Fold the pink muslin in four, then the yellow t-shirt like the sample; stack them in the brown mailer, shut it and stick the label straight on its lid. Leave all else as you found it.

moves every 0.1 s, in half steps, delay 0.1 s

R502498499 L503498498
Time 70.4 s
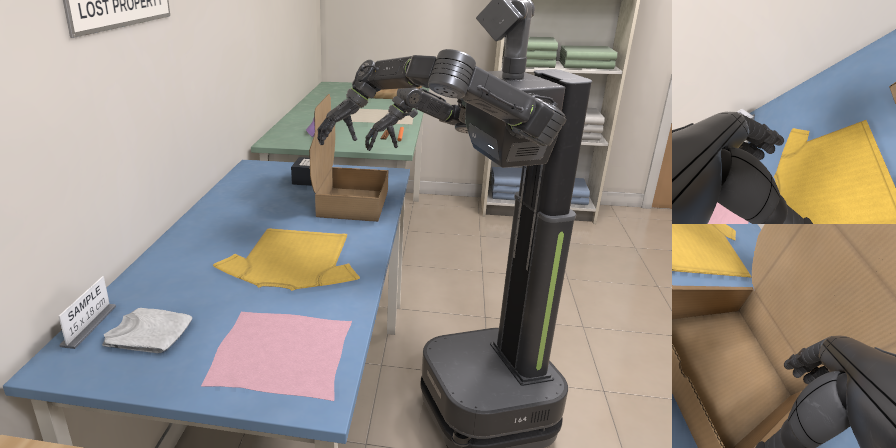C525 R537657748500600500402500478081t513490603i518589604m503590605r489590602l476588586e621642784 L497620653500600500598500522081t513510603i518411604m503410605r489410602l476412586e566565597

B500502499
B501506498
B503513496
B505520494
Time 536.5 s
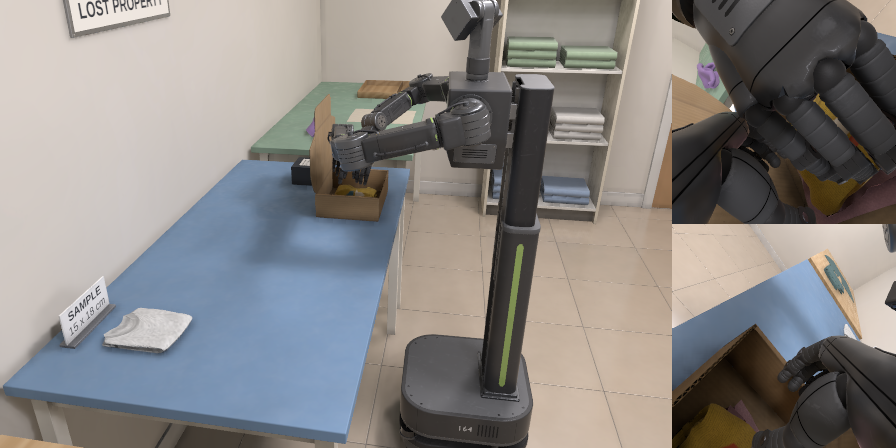C525 R520675715482598498484495401048t513509605i518570605m503570605r490570602l477572592e579614791 L500675718482598498483495402049t513491604i518430605m503430605r490430602l476428592e509620623

R511444542506510499500 L502444448511494498500
R512446556503512501500 L499446436512492500500e496478423
R514456564498514504500 L498454429513488502500e501480416
R512464572491514505500 L497464425515486502500
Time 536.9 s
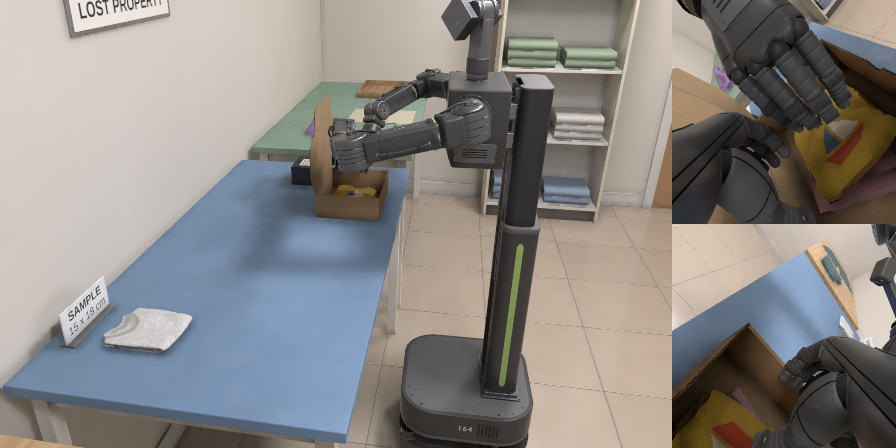C525 R521666722482598502478498402048t513509605i518570605m503570605r490570602l477572592e586609793 L500666710482598503486501401049t513491604i518430605m503430605r490430602l476428592e508617612

R511470577490516506500 L496470423515484502500
R510474583488516507500 L494474420515484502500
R508476588489518509500 L493476418515484502500
R507480594487518510500 L493480414515484502500
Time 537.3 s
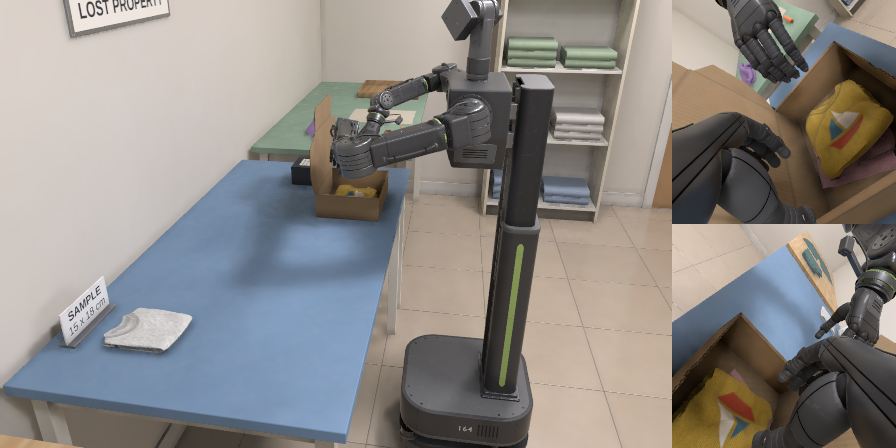C525 R523660736478598498469491405048t513509605i518570605m503570605r490570602l477572592e601605795 L499660697479597511495510401049t513491604i518430605m503430605r490430602l476428592e510616595

R506482596487518510500 L492484412514482503500
R504486597486516508500 L490488413514484503500
R503490596488516507500 L490490417514484503500
R501494583491514505500 L490494429511488503500
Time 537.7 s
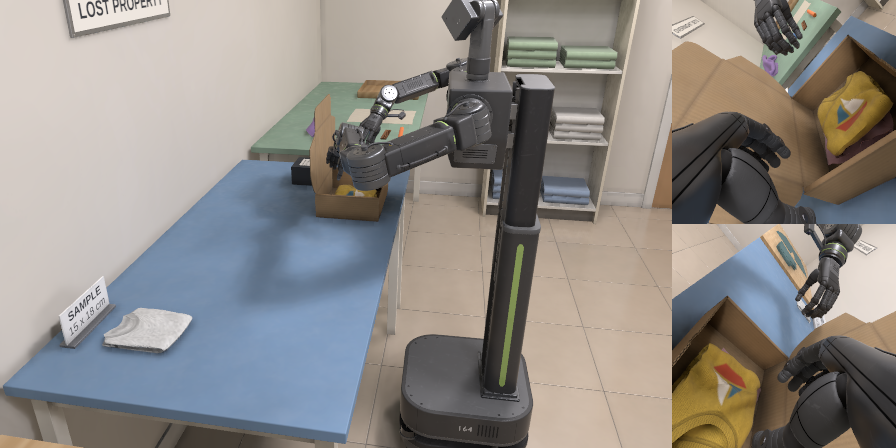C525 R524657753472596492460481410048t513509605i518570605m503570605r490570602l477572592e613601795 L497657683476595518505519402049t513491604i518430605m503430605r490430602l476428592e517617578

R501498564494510506500 L492498444508490502500
R502498538 L496500465504494500500
hold
hold
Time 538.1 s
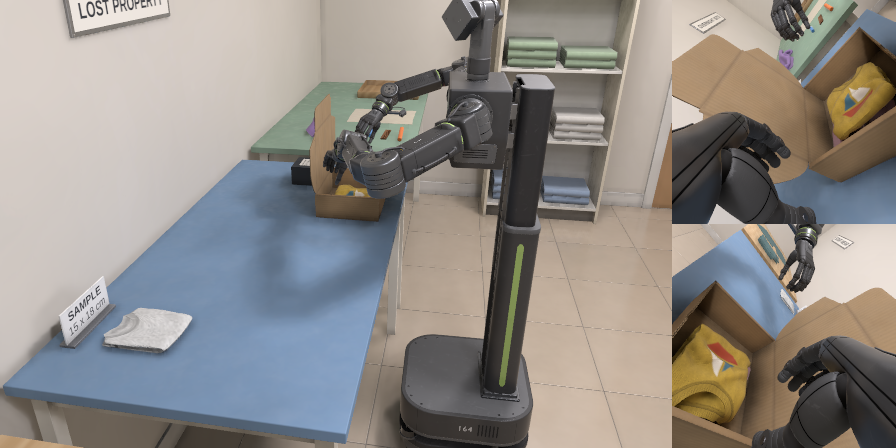C525 R524656765468594489455475414048t513509605i518570605m503570605r490570602l477572592e617600794 L495656672473594521512525404049t513491604i518430605m503430605r490430602l476428592e524617568

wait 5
L502500499
hold
hold
B499497500
